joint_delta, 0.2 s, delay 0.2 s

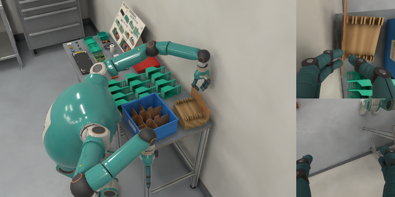R joints 106 124 -54 129 124 -100 -53, 299 -381 1042, -1 0 -100, 0 100 0, 126, tips 0 -75 146, 12 74 147, -12 74 147. L joints 131 47 -94 53 110 -92 48, 655 167 1010, 5 1 -100, -97 -25 -5, 9, tips 0 14 145, 12 -13 146, -12 -13 146. Torso joints 394. Base. Camera 243 -1112 2201, 6 71 -70, 100 -8 0

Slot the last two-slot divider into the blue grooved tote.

L486499500507491517503501t500500500i500500500m500500500
